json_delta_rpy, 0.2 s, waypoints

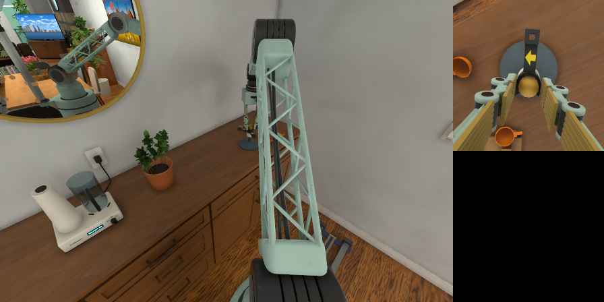R 704 -726 158, -1 0 -100, 56 83 0, 39. Camera 42 149 778, 56 -56 -61, -70 -71 0

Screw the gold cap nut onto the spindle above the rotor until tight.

{"arm": {"position": {"x": -0.2, "y": 0.1, "z": 1.3}, "rotation": {"roll": 0.0, "pitch": 0.0, "yaw": 21.3}}}
